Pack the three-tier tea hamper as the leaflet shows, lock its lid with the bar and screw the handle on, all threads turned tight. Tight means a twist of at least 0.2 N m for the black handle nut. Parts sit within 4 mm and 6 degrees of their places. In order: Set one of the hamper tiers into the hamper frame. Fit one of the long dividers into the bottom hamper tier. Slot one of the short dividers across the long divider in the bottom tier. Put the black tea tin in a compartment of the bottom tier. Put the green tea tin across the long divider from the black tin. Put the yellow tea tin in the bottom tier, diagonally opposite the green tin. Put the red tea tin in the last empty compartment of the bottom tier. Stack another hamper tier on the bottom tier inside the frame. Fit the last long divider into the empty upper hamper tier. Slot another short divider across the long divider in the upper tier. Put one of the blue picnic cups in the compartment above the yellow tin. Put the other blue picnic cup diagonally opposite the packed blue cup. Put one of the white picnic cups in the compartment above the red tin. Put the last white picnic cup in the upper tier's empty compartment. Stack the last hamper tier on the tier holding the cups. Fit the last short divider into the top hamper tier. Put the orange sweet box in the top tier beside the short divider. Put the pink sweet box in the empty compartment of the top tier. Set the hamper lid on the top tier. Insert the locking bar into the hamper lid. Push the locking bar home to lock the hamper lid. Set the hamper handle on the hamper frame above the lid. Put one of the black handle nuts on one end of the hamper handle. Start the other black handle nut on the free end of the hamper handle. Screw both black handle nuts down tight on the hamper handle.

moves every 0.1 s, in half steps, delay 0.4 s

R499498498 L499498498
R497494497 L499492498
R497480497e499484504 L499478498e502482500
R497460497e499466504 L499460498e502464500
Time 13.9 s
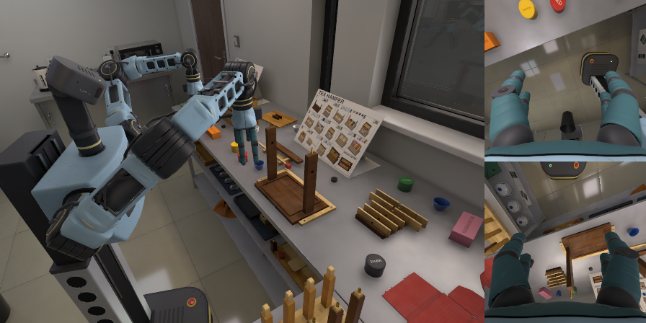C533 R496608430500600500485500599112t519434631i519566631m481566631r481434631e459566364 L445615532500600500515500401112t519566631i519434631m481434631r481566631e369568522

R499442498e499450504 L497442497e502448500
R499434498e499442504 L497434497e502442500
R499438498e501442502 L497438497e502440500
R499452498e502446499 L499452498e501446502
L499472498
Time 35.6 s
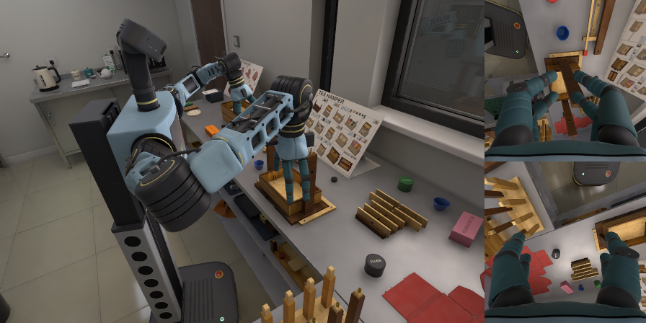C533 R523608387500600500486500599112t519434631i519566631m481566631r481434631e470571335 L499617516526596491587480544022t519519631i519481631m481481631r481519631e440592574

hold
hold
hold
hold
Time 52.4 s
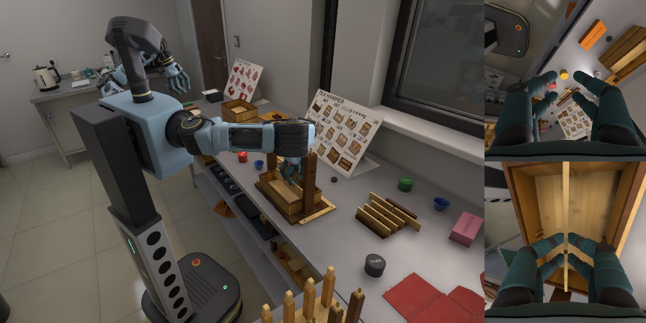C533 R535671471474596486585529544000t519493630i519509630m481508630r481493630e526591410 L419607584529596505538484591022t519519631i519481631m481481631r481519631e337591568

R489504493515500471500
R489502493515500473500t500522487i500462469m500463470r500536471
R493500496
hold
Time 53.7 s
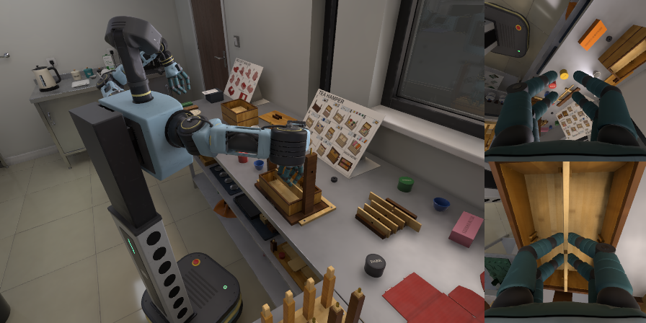C533 R535672470490599495588511546000t519493630i519508630m481508630r481493630e523593403 L419606584529596505538484591022t519519631i519481631m481481631r481519631e337591568

R498518500
R499510498
hold
hold
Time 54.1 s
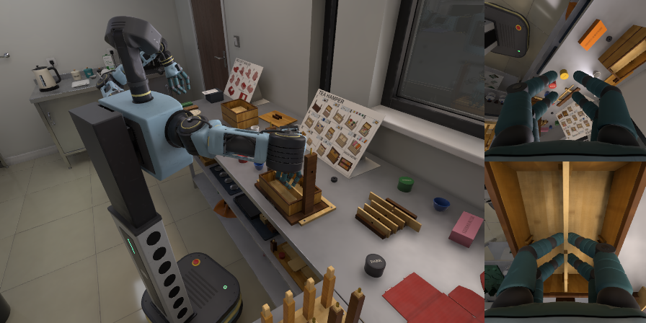C533 R534676470500600500589500546000t519493630i519508630m481508630r481493630e522594399 L419606583529596505538484591022t519519631i519481631m481481631r481519631e337591568

hold
hold
Rt500512494i500478487m500478488r500521488
R499500498t500501500i500501500m500501500r500501500
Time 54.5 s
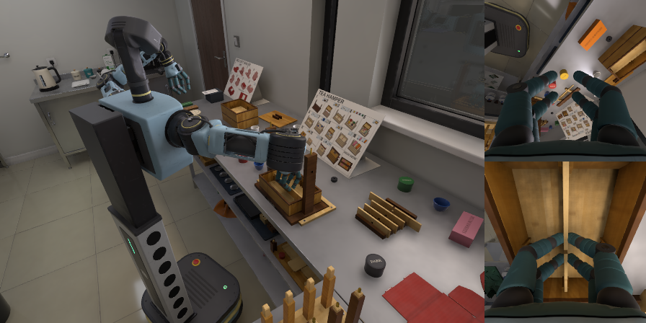C533 R534678470500600500589500546000t519493630i519508630m481508630r481493630e522594399 L419606584529596505538484591022t519519631i519481631m481481631r481519631e337590568

Rt500498500i500502500m500502500r500498500
R499496498t500496500i500504500m500504500r500496500
R498468500t500491500i500507500m500507500r500491500
R498430501t500490500i500509500m500509500r500490500
R497384505502500499500t500493501i500506501m500506501r500492501
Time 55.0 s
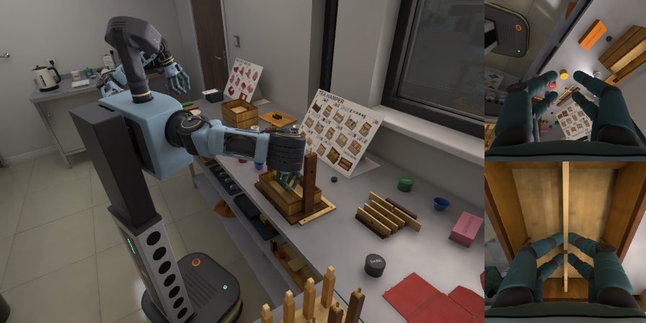C533 R534678470500600500589500546000t519492630i519509630m481509630r481492630e522594399 L419606584529596505538484591022t519519631i519481631m481481631r481519631e337591568

R493352511504500499500r500496501
R491334520506500499500
R489326528508500500500
R487324536510498500500
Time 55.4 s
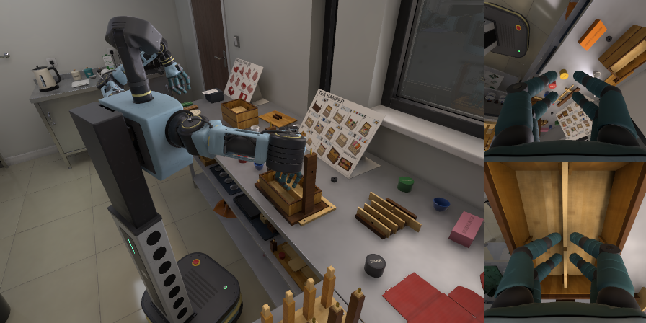C533 R534674470500600500589500546015t519485630i519516631m481516631r481485630e521594398 L419607584529596505538484591022t519519631i519481631m481481631r481519631e337591568

R484322541512498501500
R483322543513498499500
R483326543513500499500e514444543
R485346537510500500500e512444542
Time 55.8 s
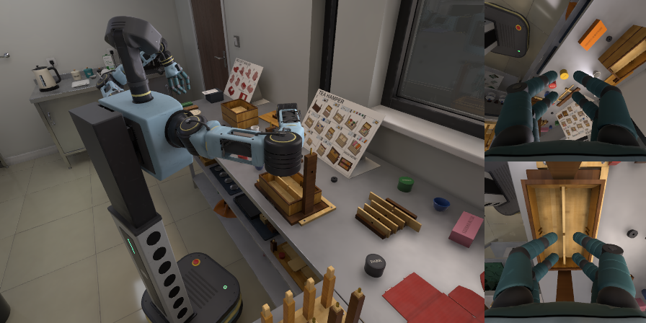C533 R533651473501600504589497546021t519482631i519519631m481519631r481481631e519592395 L419606583529596505538484591022t519519631i519481631m481481631r481519631e337591568

R487374530510500500500e508452535
R489418518e505468524
R494456509e501480513
Re501490506
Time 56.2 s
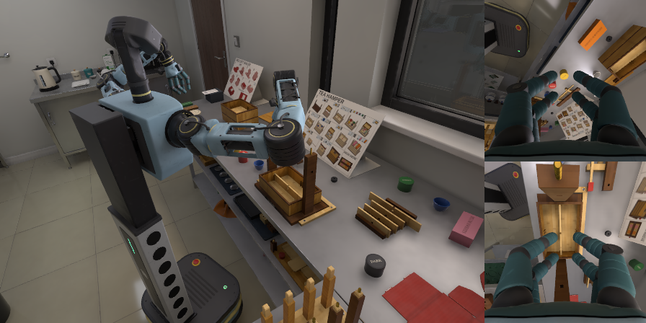C533 R531624479501599510588494546021t519482631i519519631m481519631r481481631e521586400 L419606584529596505538484591022t519519631i519481631m481481631r481519631e337591568

hold
hold
hold
B499496500
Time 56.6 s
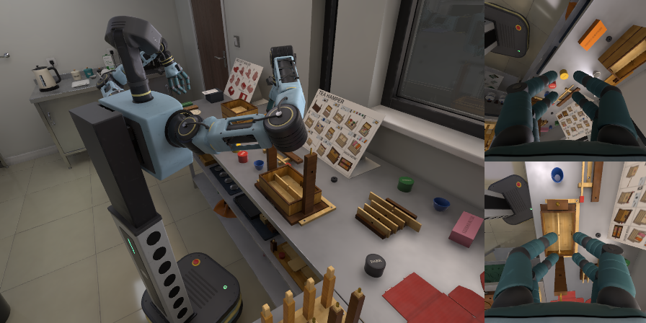C533 R529608484501599515588492546021t519482631i519519631m481519631r481481631e522580404 L419607584529596505538484591022t519519631i519481631m481481631r481519631e337590568

B495485500
B490473499
B488468499
B491475499
hold
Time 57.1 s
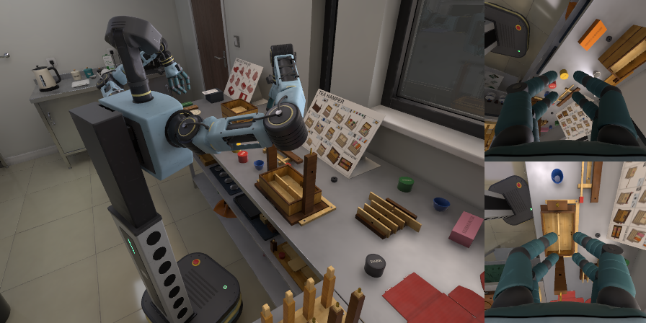C533 R530608484501599515588492546021t519482631i519519631m481519631r481481631e523580402 L419607583529596505538484591022t519519631i519481631m481481631r481519631e338590566

hold
hold
hold
hold
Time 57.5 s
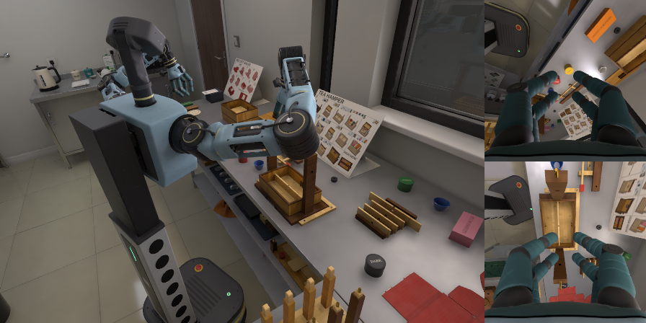C533 R536608471501599515589492546021t519482631i519519631m481519631r481481631e528580393 L426606571529596505539483591022t519519631i519481631m481481631r481519631e343590558

hold
hold
hold
hold
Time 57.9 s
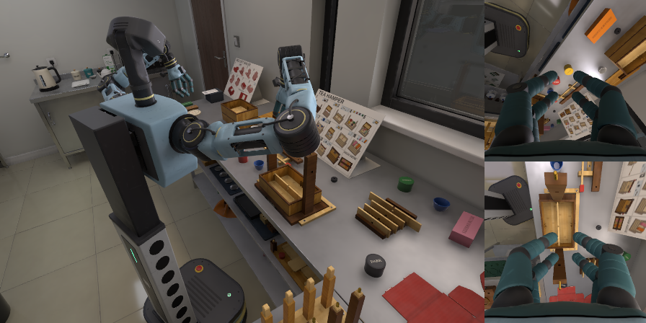C533 R534607475501599514588492546021t519482631i519519631m481519631r481481631e528579393 L424607575529596504538484591022t519519631i519481631m481481631r481519631e343590558

hold
hold
R499498496
hold
